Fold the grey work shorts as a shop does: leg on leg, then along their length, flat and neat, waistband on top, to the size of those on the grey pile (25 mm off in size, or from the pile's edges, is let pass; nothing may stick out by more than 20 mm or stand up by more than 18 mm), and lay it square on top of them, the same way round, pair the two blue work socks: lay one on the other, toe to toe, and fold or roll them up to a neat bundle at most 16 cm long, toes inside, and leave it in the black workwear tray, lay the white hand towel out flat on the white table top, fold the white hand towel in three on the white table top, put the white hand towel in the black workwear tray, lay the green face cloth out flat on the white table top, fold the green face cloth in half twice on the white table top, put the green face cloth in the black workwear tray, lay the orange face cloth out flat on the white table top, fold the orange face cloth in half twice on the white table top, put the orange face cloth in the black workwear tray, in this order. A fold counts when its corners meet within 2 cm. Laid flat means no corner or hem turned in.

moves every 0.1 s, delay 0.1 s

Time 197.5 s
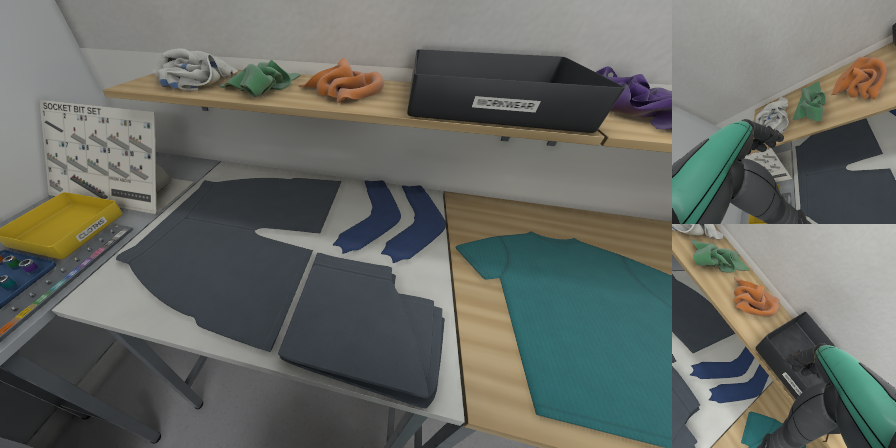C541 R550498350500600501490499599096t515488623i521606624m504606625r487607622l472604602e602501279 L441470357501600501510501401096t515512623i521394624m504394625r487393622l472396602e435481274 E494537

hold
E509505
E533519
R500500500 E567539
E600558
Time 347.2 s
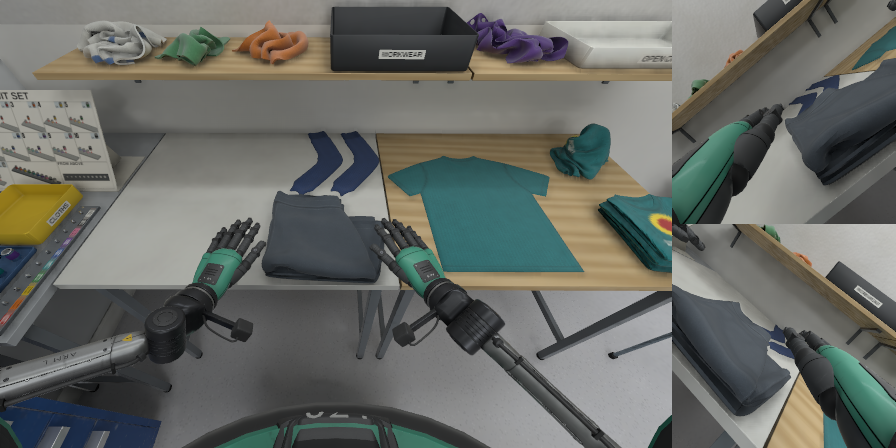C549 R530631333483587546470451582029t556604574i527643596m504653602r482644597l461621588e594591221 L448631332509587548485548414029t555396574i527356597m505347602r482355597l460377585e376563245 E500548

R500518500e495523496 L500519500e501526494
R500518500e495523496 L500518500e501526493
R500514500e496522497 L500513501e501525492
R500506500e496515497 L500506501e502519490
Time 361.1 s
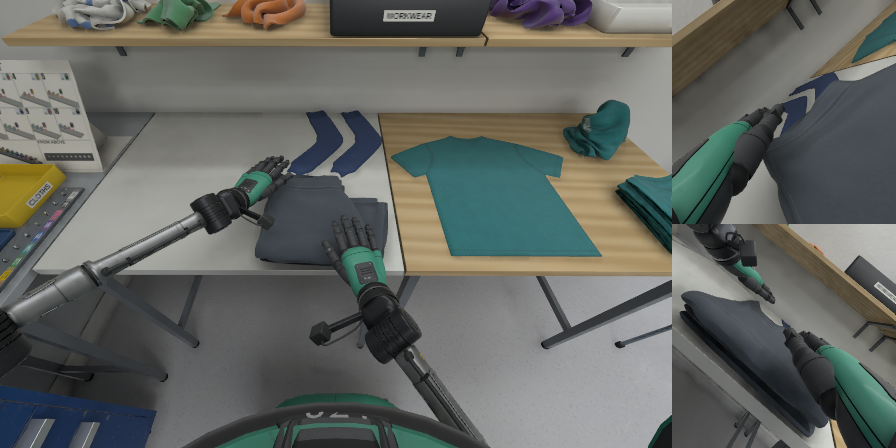C551 R503631328489587547481452585029t555604574i527643597m504653602r482644597l460623585e563603215 L455631383515589543470545416029t556396575i526356597m504347602r482355597l460380589e397576273 E500548

R500516499e501500501 L499515500
R501516499e503501502 L501516498
R501517499e506501505 L501516499
R500516500e504500504 L500517500
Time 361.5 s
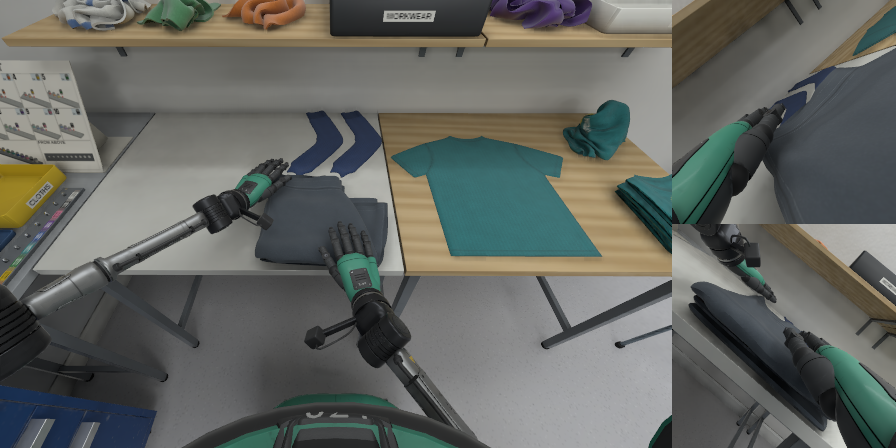C551 R502638328490587547482451585029t555604574i527643597m504653602r482644597l460623585e564603217 L454637385516589543470546416029t556396575i526356597m504347602r482355597l460380589e400578275 E500548

R500510501e500500502 L500510500
R500503500e499500500
L500500499
L500500500
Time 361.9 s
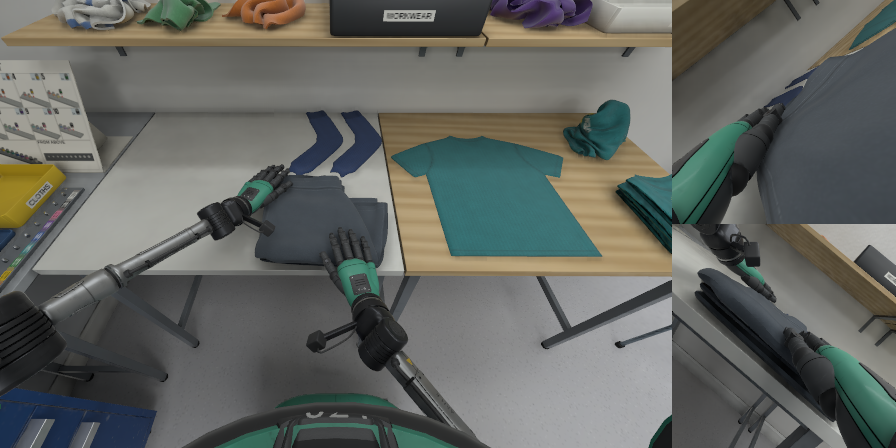C551 R502642328490587547482452585029t555604574i527643597m504653602r482644597l460623585e565603218 L454641385516589543470545416029t556396575i526356597m504347602r482355597l460380589e402580274 E500548

R500500500
hold
R500503500 L500502500
R500505500 L500505500
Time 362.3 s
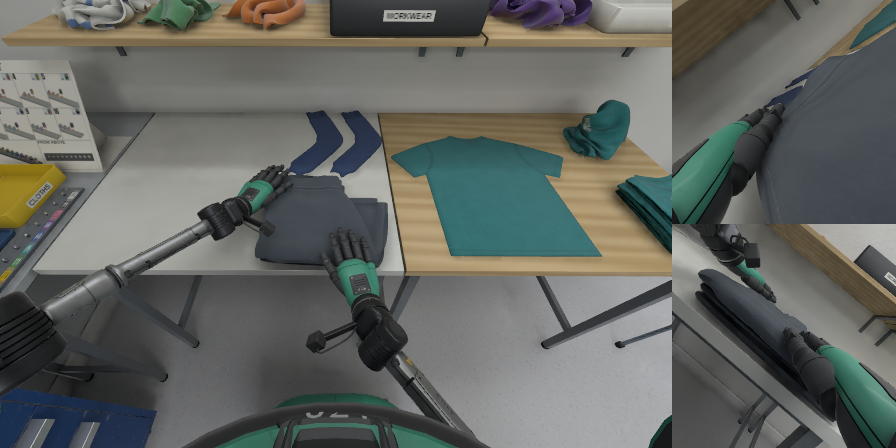C551 R502642328490587547482451585029t555604574i527643597m504653602r482644597l460623585e565603218 L454642385516589543470546416029t556396575i526356597m504347602r482355597l460380589e403580274 E500548

R500506500 L500506499
R500506500 L500506500
R500507500 L500507500
R500508500 L500507500
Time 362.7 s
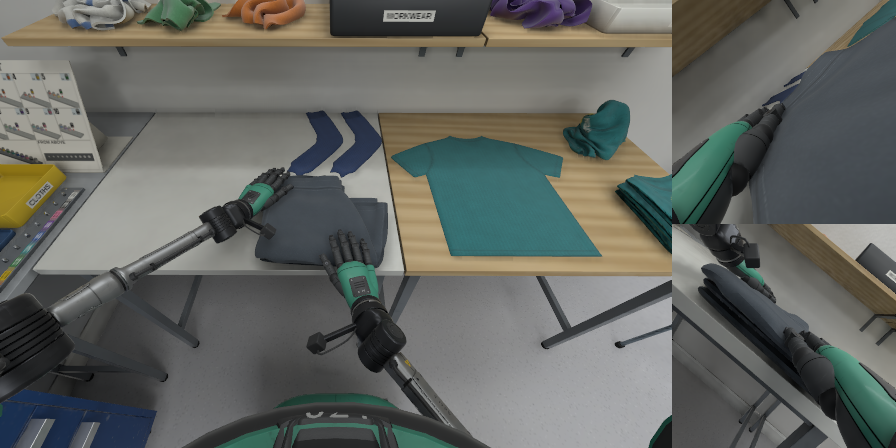C551 R502645328489587548482451585030t555604574i527644596m504653602r482645597l460623585e564603218 L454644385515589543470546416029t556396575i526356597m504347602r482355597l460380589e404582274 E500548

R500508500t500500501r500500501 L500507500
L500507500
R501506500i500498502 L500507500
R500507500i500498503m500499502 L499507500
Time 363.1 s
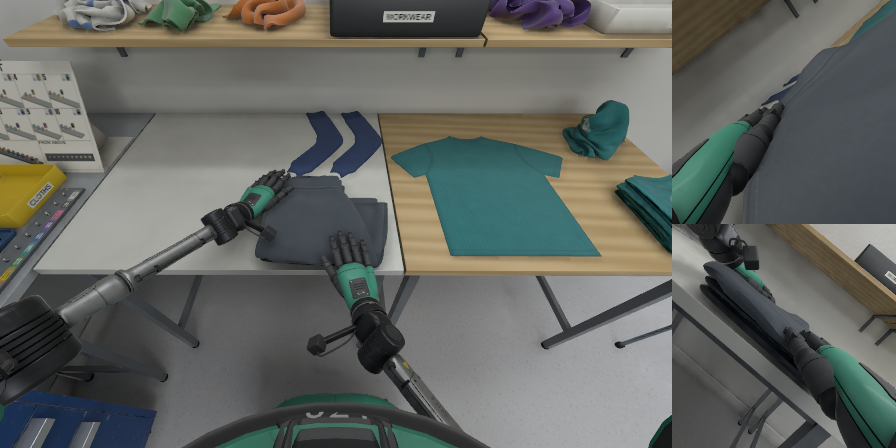C551 R502646329489587549482450585030t555604574i527645595m504654601r482646596l460624584e562603217 L454646386516589543470546416029t555395574i526356597m504347602r482355597l460380589e405583274 E500548

R500507500r500498502l500499502 L499508500
R501507500r500498503
R501508501t501499501i501497504m501498503l500498503 Lt501501502
R500508501i501496504r500497504l500499501 L499508500
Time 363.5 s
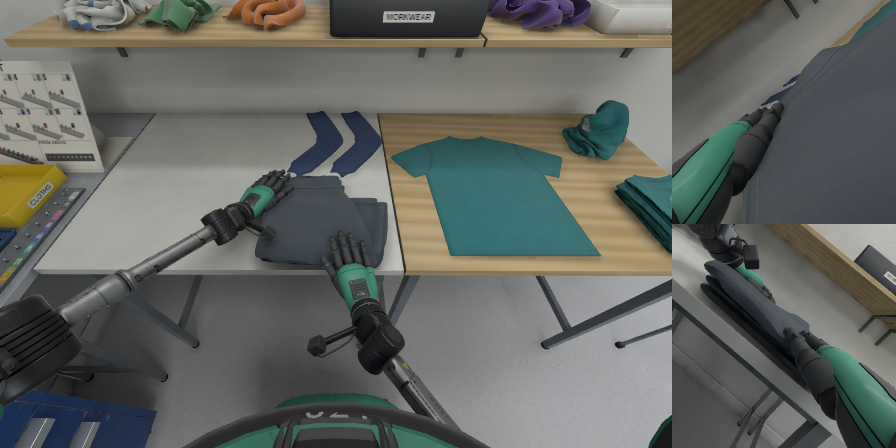C551 R502647329489586549482449584031t555604574i526645595m504655600r482647596l460624584e562603217 L454646386517589543470546416029t555395573i526356597m504347602r482355597l460380589e406583275 E500548

Ri501496504m501497504
Rm500499501 Lt499501502
Rt500499501i500496504r500497503 Lt497501502
Rl499499500 Lt498501502
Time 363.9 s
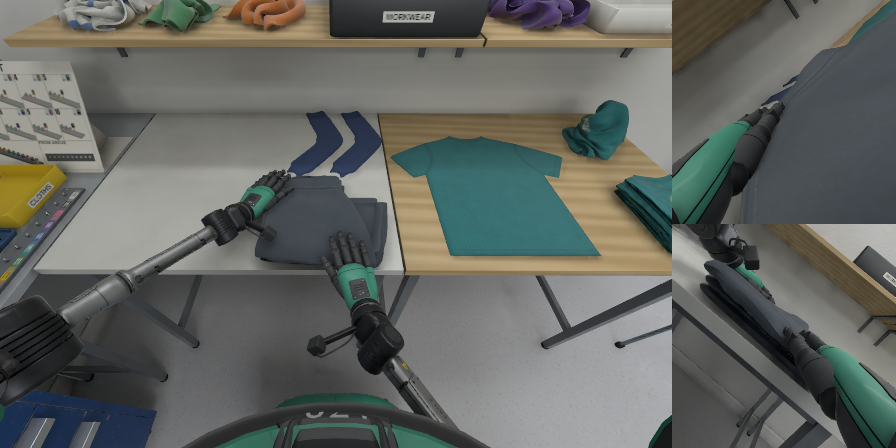C551 R502646329489586550482449584030t556604574i527644596m505654601r482646597l460623585e561603217 L454646386517589543470546416029t555395574i526356597m504347602r482355597l460380589e406583275 E500548

Rr500497502l499499499 Lt502502502
R500501500i501496504e508500506 L499502500
R501488500495500499500m500500499l499499499e516500511 L499488500t503503503
R501475501i501497504m500500498l500500498e518500513 L499473501500500502500
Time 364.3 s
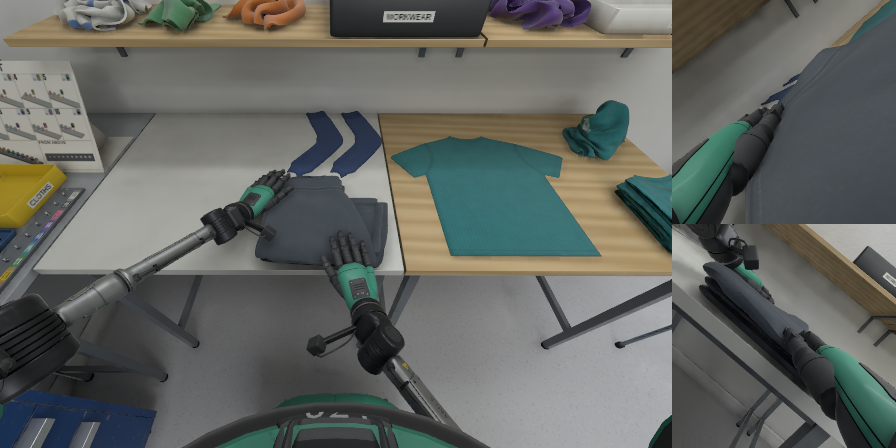C551 R502645329490586549482450585029t555603575i527642597m504653603r483644598l460622586e562603217 L454645385516589542470545416029t555396574i526356597m504347602r482355597l460380589e405582274 E500548

R500467501496500500500m500500498l500502496e514500512 L500465501500500502500t501501501
R499471499497500500500t500501500i499502499m500502497r500501499l500502497e509500509 L500470500t500499499
R499485499i499503497e504500505 L500485499t499498498
R500496500m500503496r500502499 L500496500
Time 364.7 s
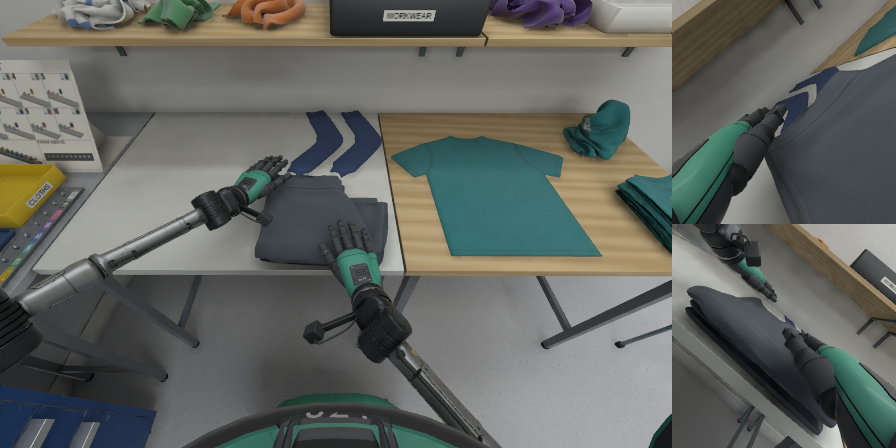C551 R502633328490589545482454587028t556603575i527642599m504651606r483643598l460621587e568603221 L454633385514589543469545416031t557397576i526356597m504347602r482355597l460380589e398576275 E500548

Rt500500499i500501498
Lt501500499
R500500507 L499500497t501500500
R498499521 L499499490500501500500t501500500
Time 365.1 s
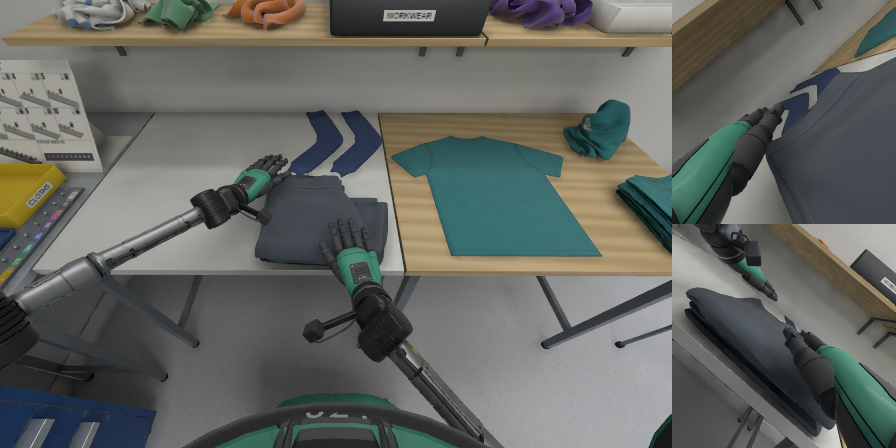C551 R502633329490589545482454587028t556604574i527643597m504651606r482645598l460621588e568603221 L454633385514589542469545416030t556396574i526356597m504347602r482355597l460380588e398575275 E500548

R496498532500499500500 L498499485500502500500t499500500
R496498536 L498499484500502500500t501500500
R496498536500499500500 L498499484t499500500
R496498535500499500500 L499498484500502499500
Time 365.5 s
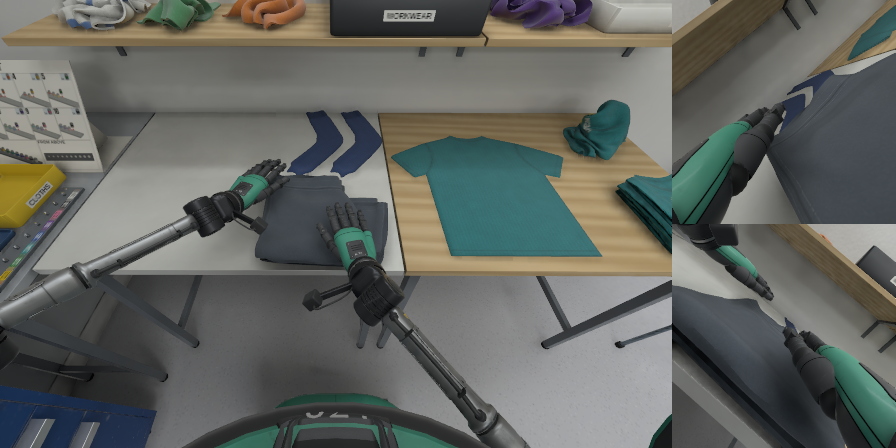C551 R500633342490589545481454587029t556604574i527643597m504651606r482645598l460621588e566605232 L453632379515589542467545417030t557396574i526356597m504347602r482355597l460380588e394575271 E500548

R496498534500499500500 L498499484
R496497535500498500500e502494538 L498499483500502500500
R496498535e506491541 L498499483500502500500
R498498536e499491536 L498499484501502499500
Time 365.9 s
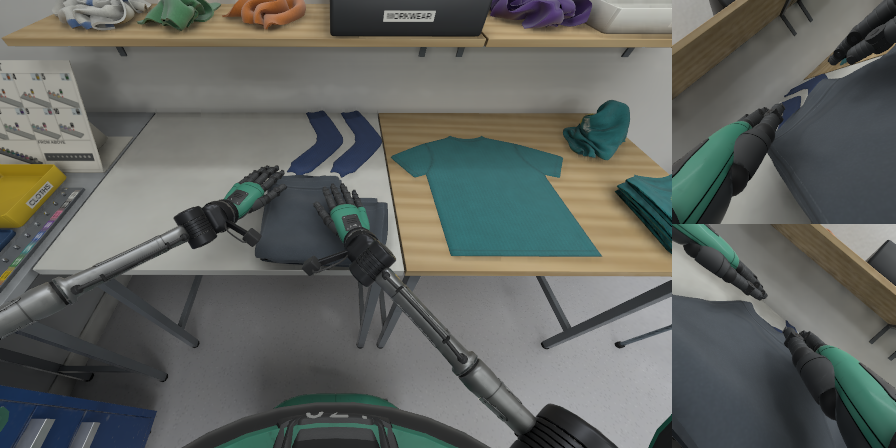C551 R499632358489589544479455587029t556603574i527643597m504651606r482645598l460621588e564604248 L452632372517589542465545418030t555396574i526356597m504347602r482355597l460379588e391575266 E500548

R496498535500499500500e496491533 L499500484
R495497534e498487536 L498499484500502500500
R496498535500499500500e496486534 L498498484500502500500
R497498536e491486530 L498498484500502500500l500498497
